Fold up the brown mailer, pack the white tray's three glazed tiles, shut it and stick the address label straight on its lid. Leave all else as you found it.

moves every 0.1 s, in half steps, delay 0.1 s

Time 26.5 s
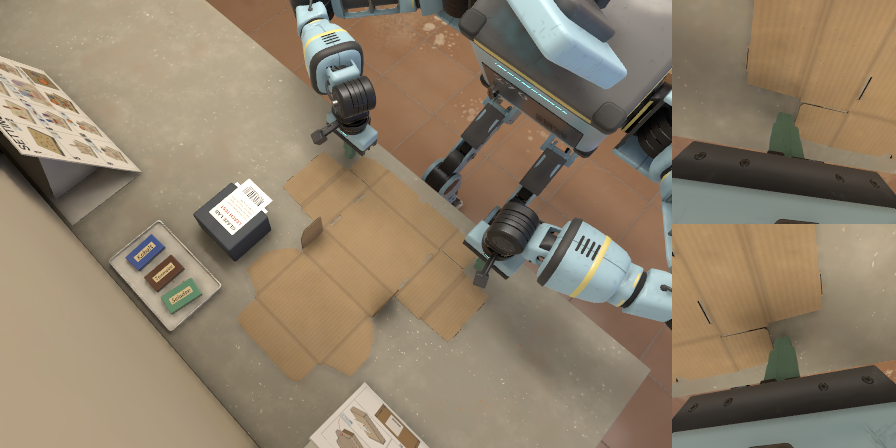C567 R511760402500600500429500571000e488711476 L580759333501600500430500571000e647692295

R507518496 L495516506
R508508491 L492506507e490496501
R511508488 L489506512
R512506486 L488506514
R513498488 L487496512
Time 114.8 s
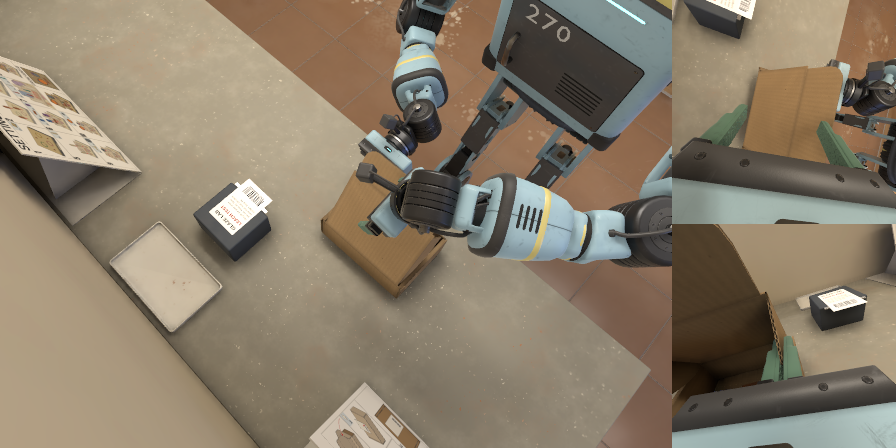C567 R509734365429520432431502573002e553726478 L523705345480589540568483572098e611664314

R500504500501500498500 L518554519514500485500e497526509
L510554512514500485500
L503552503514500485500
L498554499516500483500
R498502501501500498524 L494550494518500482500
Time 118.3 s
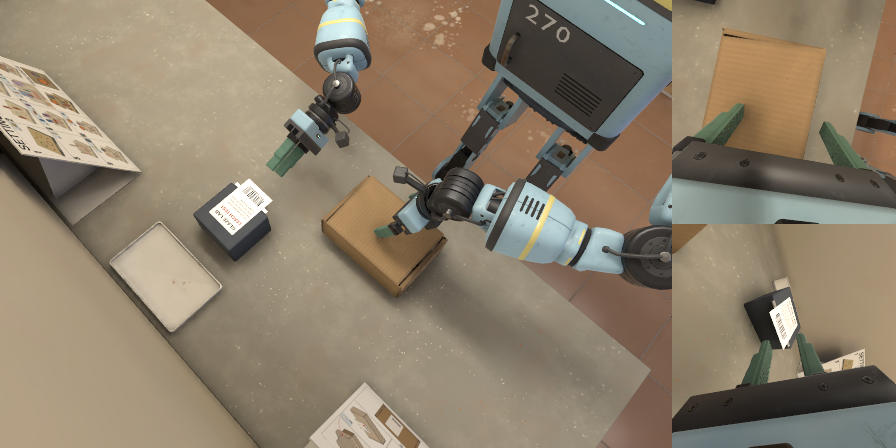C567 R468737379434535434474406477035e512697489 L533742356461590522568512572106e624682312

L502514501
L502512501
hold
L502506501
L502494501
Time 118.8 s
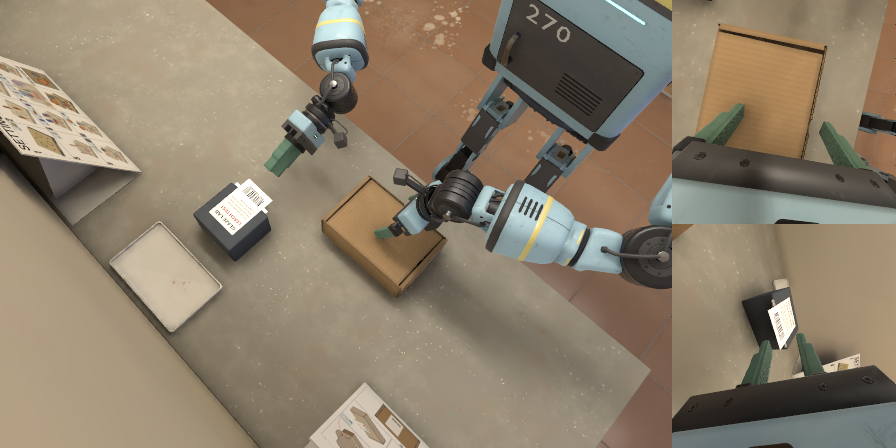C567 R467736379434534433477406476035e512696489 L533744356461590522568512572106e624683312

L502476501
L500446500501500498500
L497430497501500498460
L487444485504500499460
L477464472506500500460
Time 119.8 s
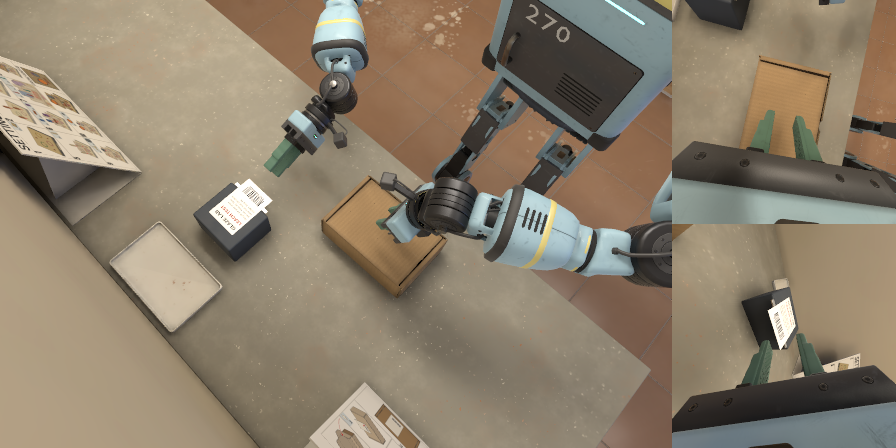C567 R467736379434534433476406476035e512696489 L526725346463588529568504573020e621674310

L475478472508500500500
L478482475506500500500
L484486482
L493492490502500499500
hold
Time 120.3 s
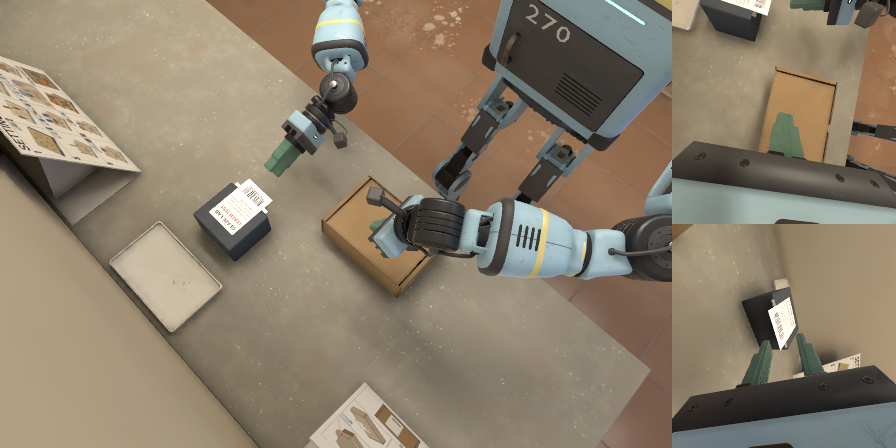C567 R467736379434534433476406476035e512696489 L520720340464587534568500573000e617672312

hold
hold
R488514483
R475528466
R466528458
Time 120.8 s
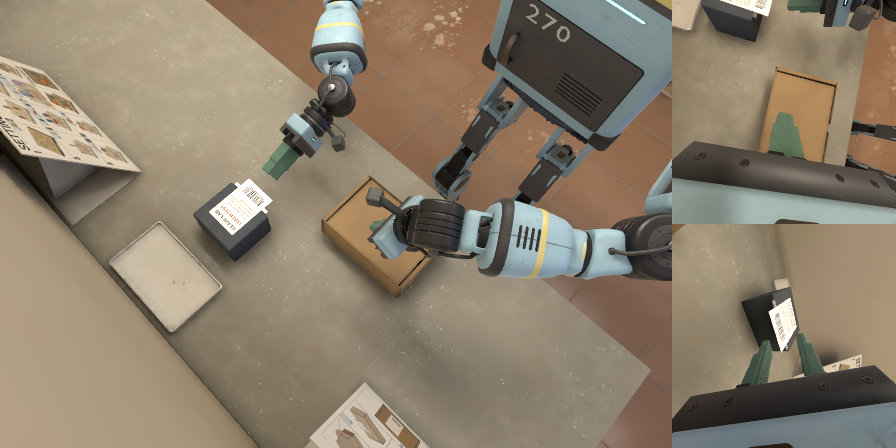C567 R465738377434534433476406476035e512697488 L520720340464587534568500573000e617671312

R463522461
R470516470
R482510481
R493504492
hold
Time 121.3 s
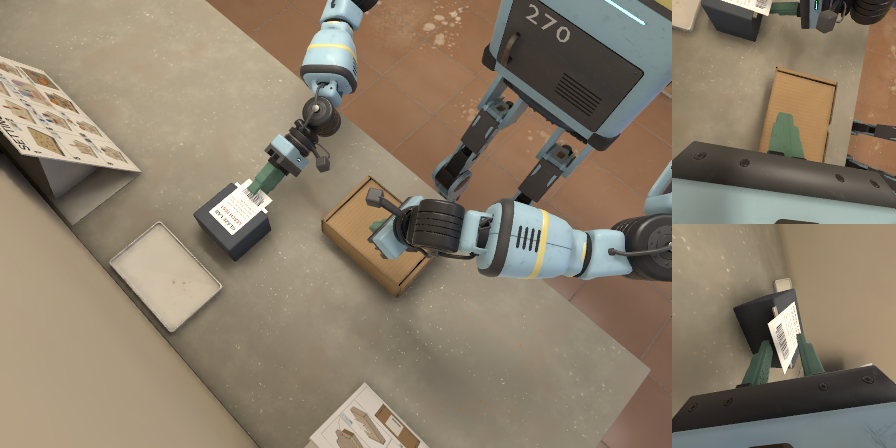C567 R458743369434534433476406476035e513701477 L520720340464587534568500573000e617671312

hold
R498500501502500499465
hold
R500500500
hold
hold
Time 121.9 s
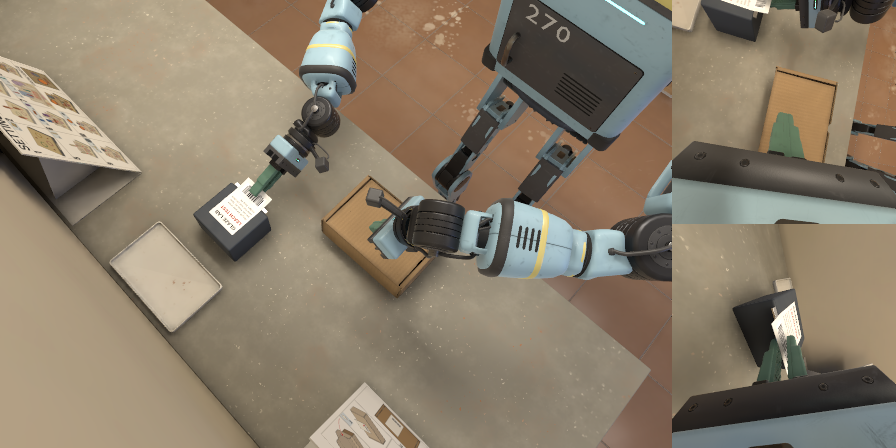C567 R458743369434535433476406475003e512700476 L520720340464587535568500573000e617671312

hold
R502502501
R502492501
R500480500
R499470496 L500498500
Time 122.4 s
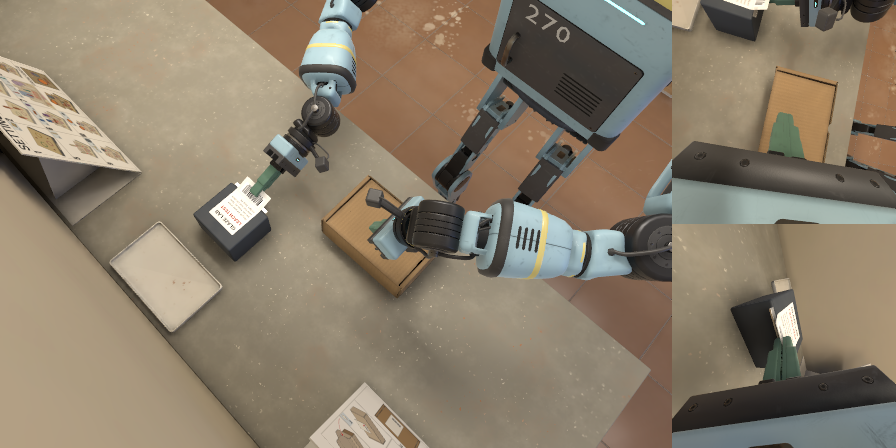C567 R457742369434534433477406475000e512700476 L520721340464587535568499573000e617672312

R496466495
R491464492
R488466489
R488466487
R488466487
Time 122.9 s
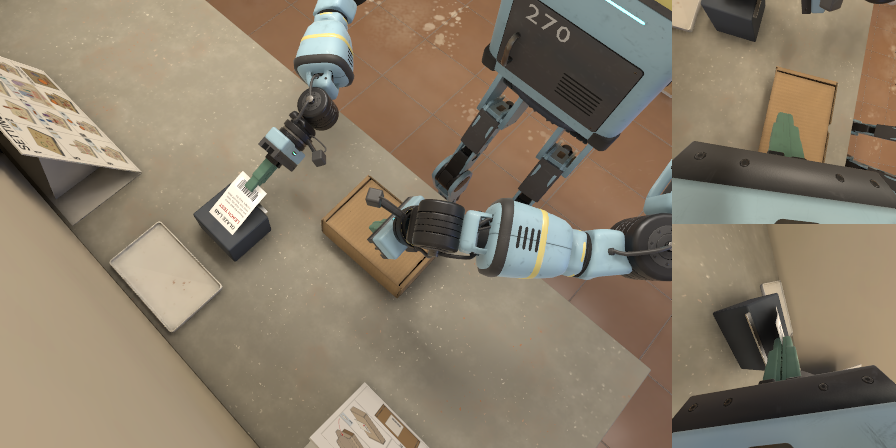C567 R456733367434535433476406475000e509695476 L520720340464587534568500573000e617671312

R488464487
R515470487
R564478489e499500502
R600486490e507512504
R610488489e514520498
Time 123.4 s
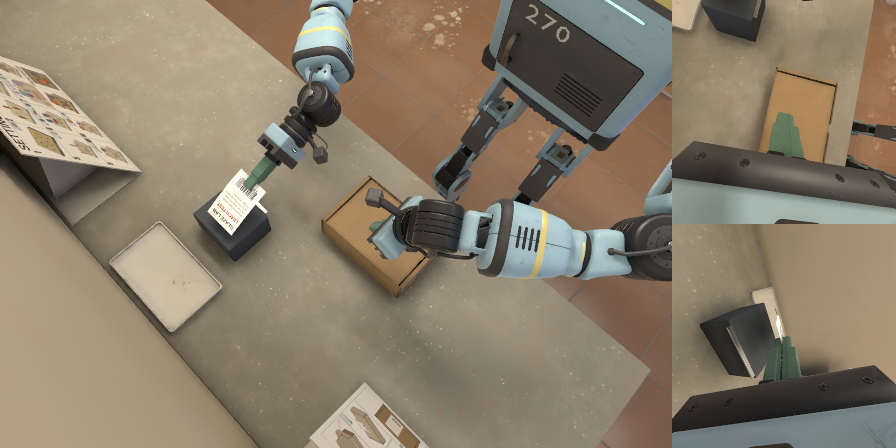C567 R460725363434535433476406475000e506692475 L520720340464587535568499573000e617671312

R611490487499500498500
R609494486
R609498486
R611498487
R609500488
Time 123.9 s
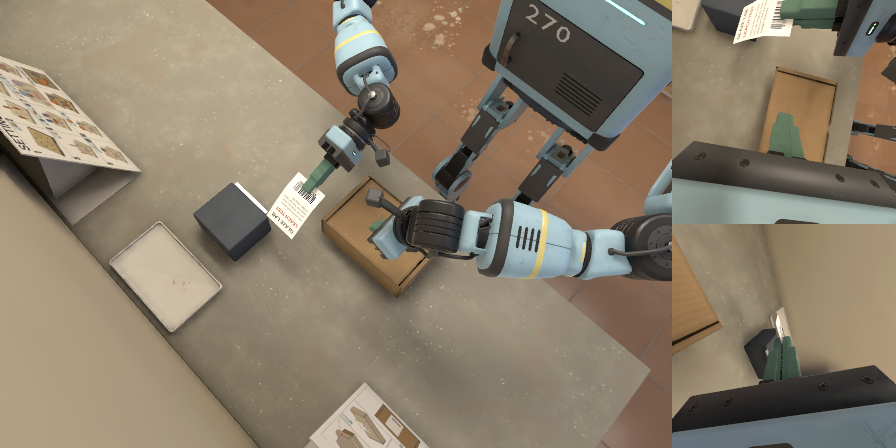C567 R489723360434535433475406475000e512700472 L520720340464587535568499573000e617671312

R607502488e533536465
R605504489e534534462
R597508489500498500500
R583508491
R567506492
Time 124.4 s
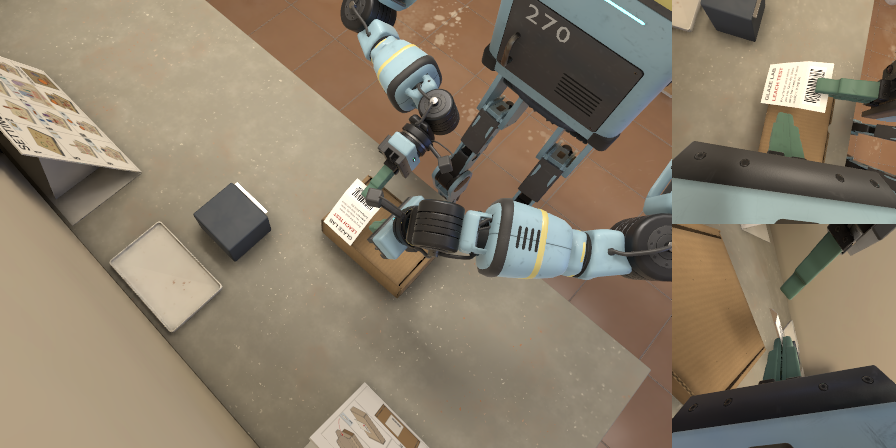C567 R518723357435535433476406475000e521710463 L520720340464587535568499573000e617671312

R546506494
hold
R502502499
hold
R500500500
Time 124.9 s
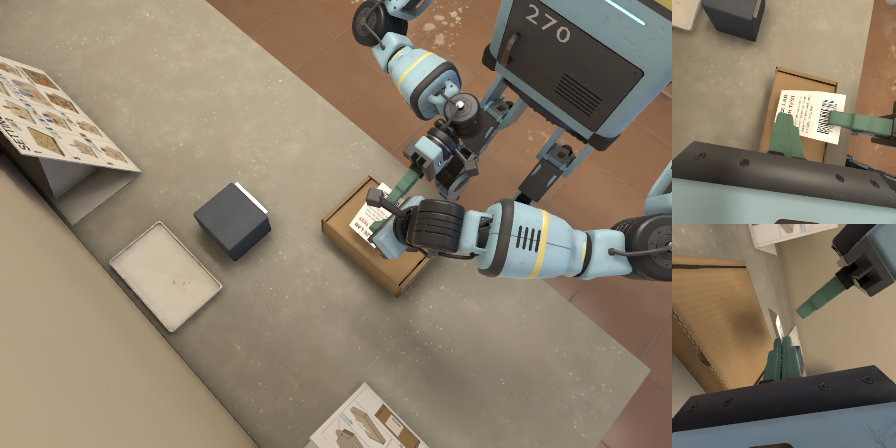C567 R529724355435535433476406475000e527714459 L520720340464587534568500573000e617671312

hold
hold
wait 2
R497524503500498500500 L493520511
R494546506 L486542521
R495546506 L483552526498502501500
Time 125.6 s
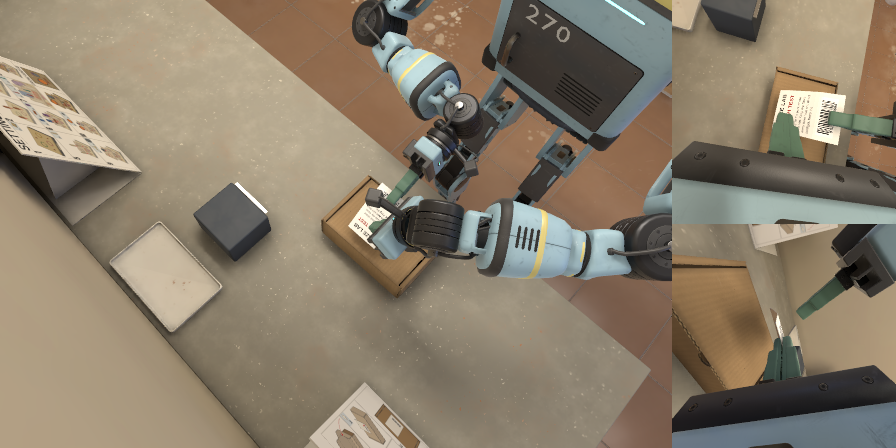C567 R528726355435535432476406475000e527714460 L519722340464587534568500573000e616672313

R501530502498500501500 L484546524
R506526505 L492542515
R509526508 L497538505
R509526508e502502506 L501532502
R506528506 L501530502
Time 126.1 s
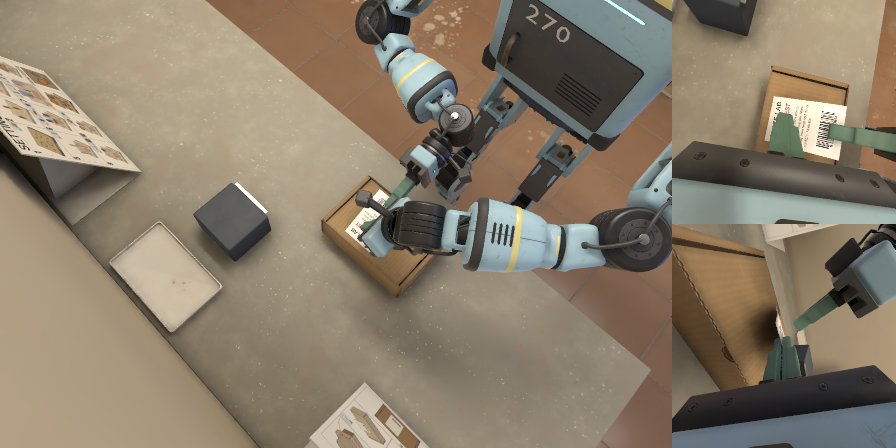C567 R529736357435534432476406475000e529716463 L516734345464587534569500572000e613678318

R504526505 L500528500
R504522505 L500524500
R503516503 L502522499
R502512501 L502520499
R500508500 L500516500e497500503
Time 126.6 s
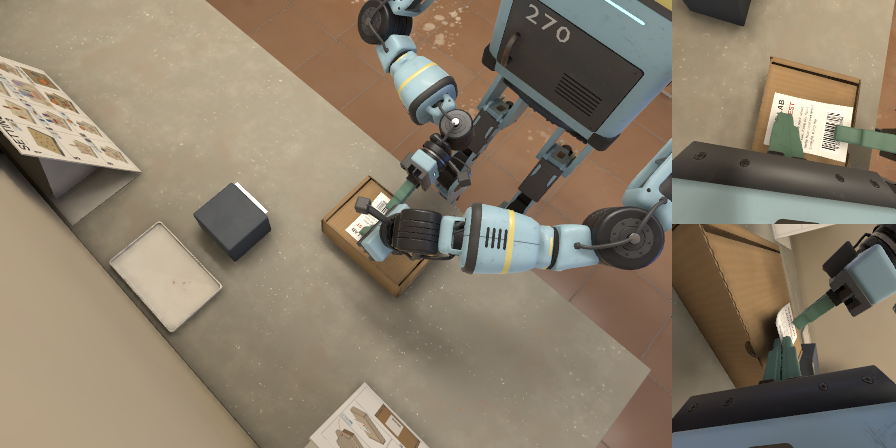C567 R530742359435534432476406475000e530717464 L517741345464587534569500572000e613682320

R500502500500500500512 L498514501
R502496499
R502494501 L500514500
hold
R506498505
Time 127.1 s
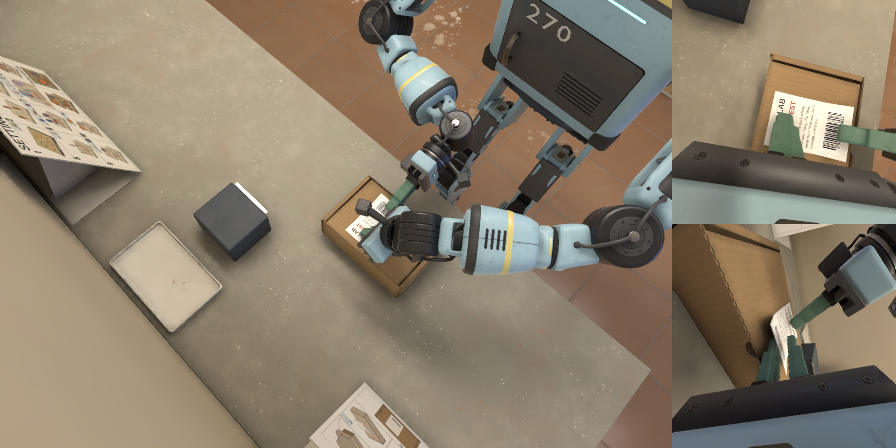C567 R530742358435534432477406475011e530716464 L517742345463587534569500572000e613681320

R512496511
R514492517
R519488521
R523484528500500500528 L501512502
R521478542 L503500503
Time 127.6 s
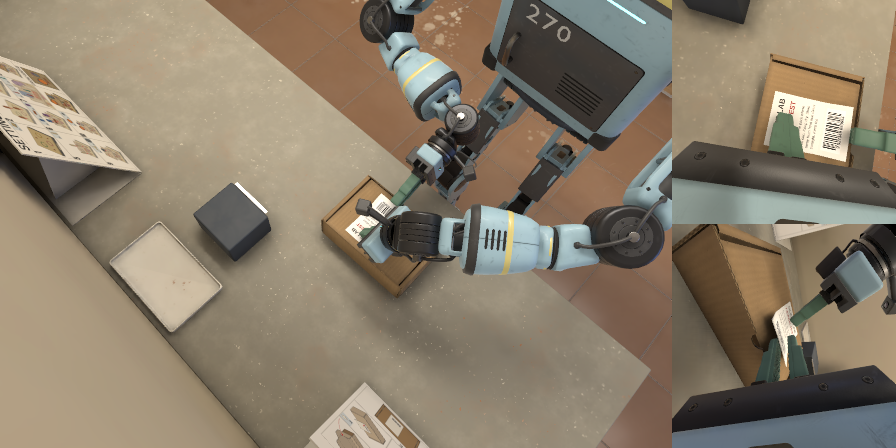C567 R534740362436534432476406475012e531717466 L517742345463586534569501572000e613681320

R512470553 L509488510
R498462561e477482547 L523484527
R483458568 L534490536
R469460570 L530510530
R460462567 L517518516
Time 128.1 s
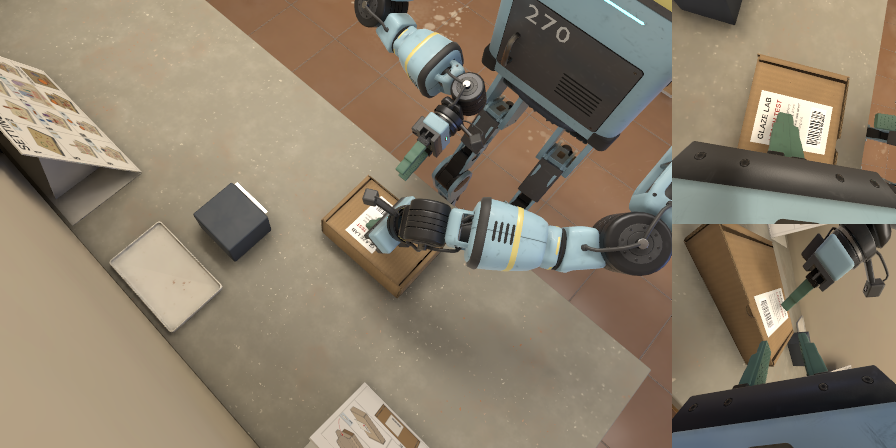C567 R535732377436534432476406475040e528714478 L521740350464587534569501572000e616681317

R463472551 L506518506
R477484534 L501514502
R488492516 L506498505
L512484511
L525478526
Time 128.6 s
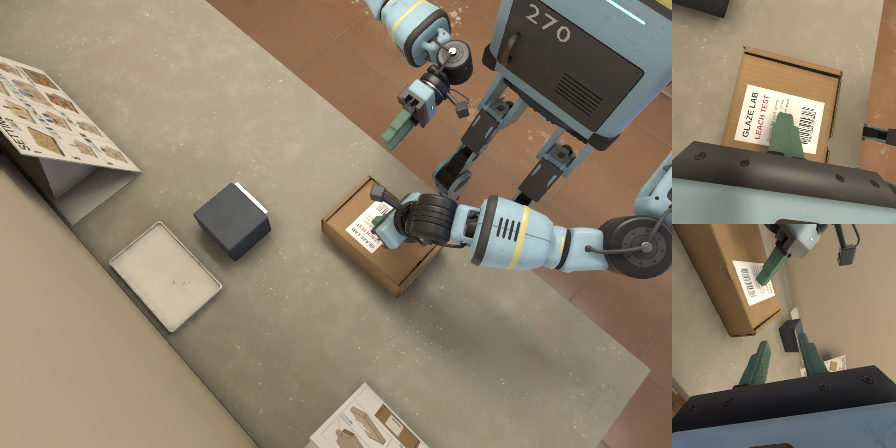C567 R528725389436534432476406475040e522706491 L524742353464587534569501573000e618683317

L537488539
L533510534
L518522519e508508500
L504524507e501506502
L500514500e499504502
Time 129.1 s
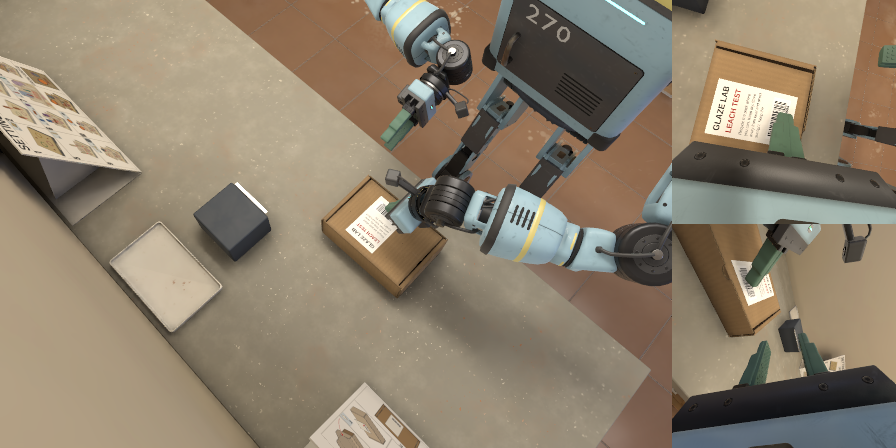C567 R528725389435534432476406475040e522706491 L531742360464587534569501573000e622684314

L500494500e499496498
L501472498500500500540
L499444490
L503426482
L505416475
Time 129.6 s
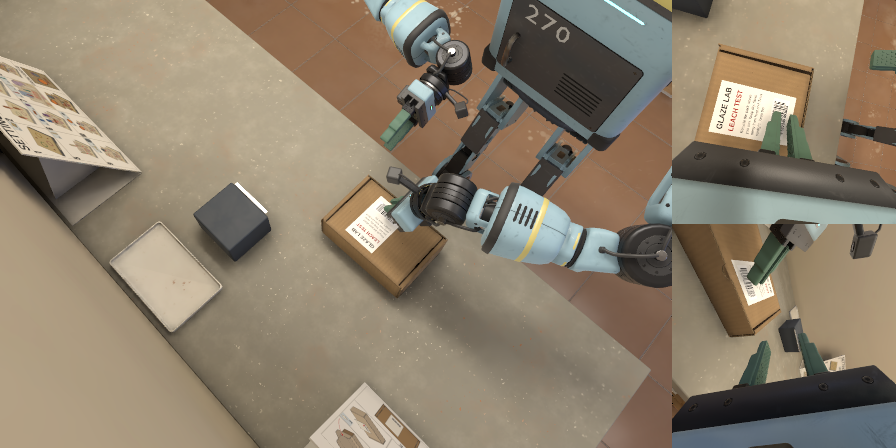C567 R528725389435534432476406475040e522706491 L530737359463587534569501573017e623681312

L507410469
L507416469
L506430473e507458481
L505450482
L503468489
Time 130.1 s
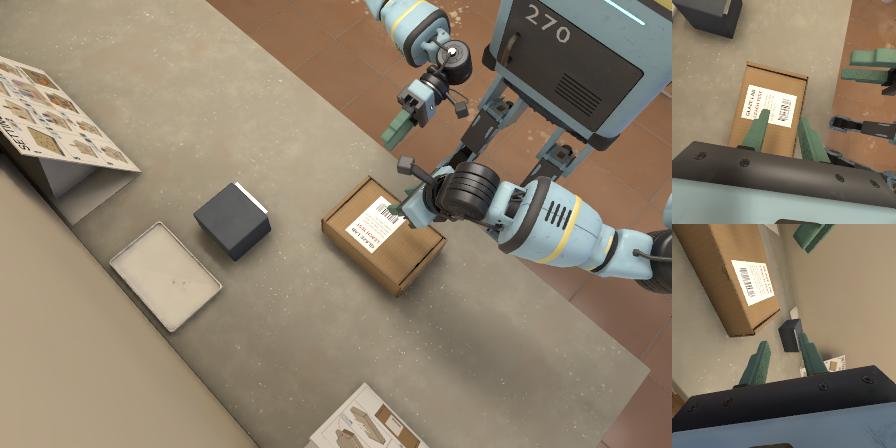C567 R528725389435534432476406475040e522706491 L532715352463587534569501573040e625670306

L501488496
L499496498
hold
hold
hold
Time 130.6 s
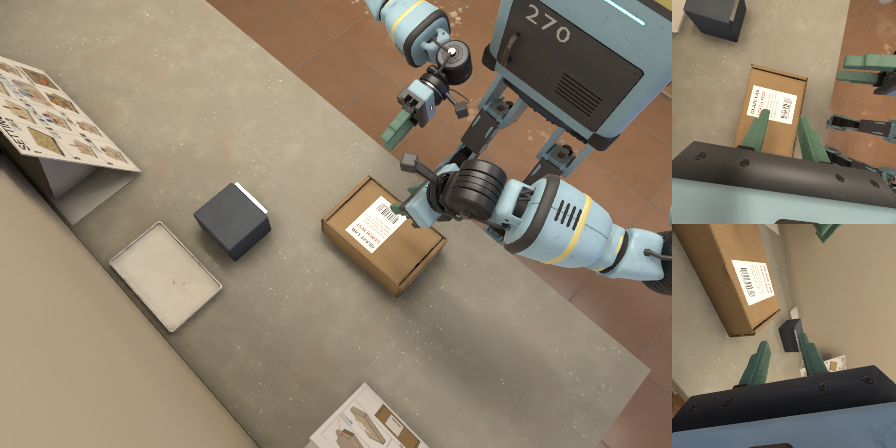C567 R528725389435534432476406475040e522706491 L533711350463587534569501572040e626668305

hold
hold
hold
hold
hold
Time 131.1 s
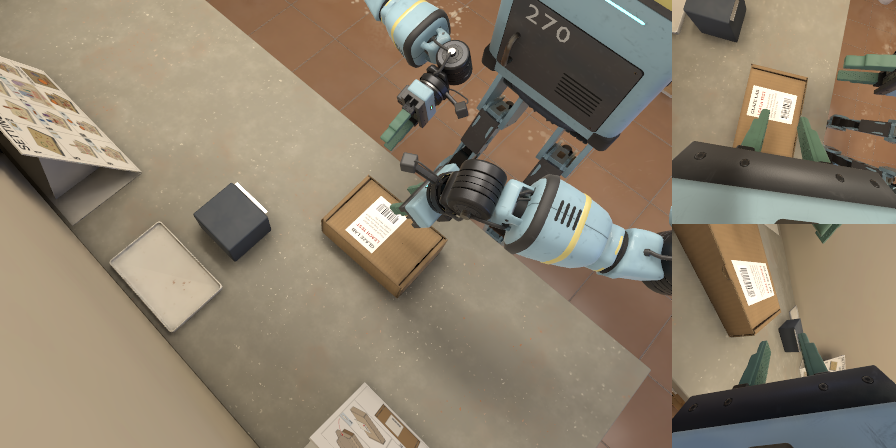C567 R528725389435534432476406475040e522706491 L533711350463587534569501573040e626668305

done
